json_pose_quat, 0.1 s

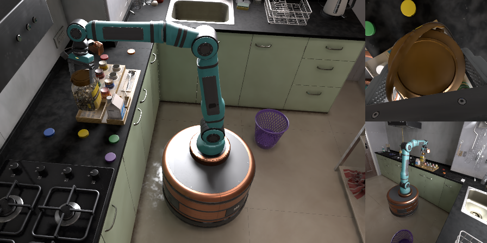R -100 643 1064, -25 7 -97, 24 97 0, 98. Base. Camera -1121 21 1953, 68 9 -73, 15 -99 2
{"arm": {"position": [-0.100, 0.643, 1.064], "rotation": [0.129, -0.119, -0.984, -0.017], "gripper": 0.098}, "base": [0.000, 0.000, 0.000]}

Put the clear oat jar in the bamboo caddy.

{"arm": {"position": [-0.100, 0.641, 1.050], "rotation": [0.127, -0.113, -0.985, -0.015], "gripper": 0.088}}
